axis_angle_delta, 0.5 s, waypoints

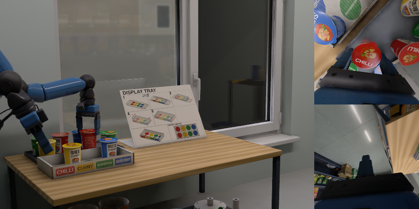R 347 -261 1022, 43 0 -90, 0 100 -1, 0. L 558 384 925, 0 0 -100, -79 61 0, 78. Base. Camera 290 -1612 1357, 28 95 -16, 96 -29 -2

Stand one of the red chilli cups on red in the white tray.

right position: 0.0 0.0 0.0; rotation: 0.91 -0.40 0.05 0.1; gripper: 0.0
left position: -0.8 -1.1 7.2; rotation: 0.02 -0.02 -1.00 22.5; gripper: 7.6
base: 0.0 0.0 0.0
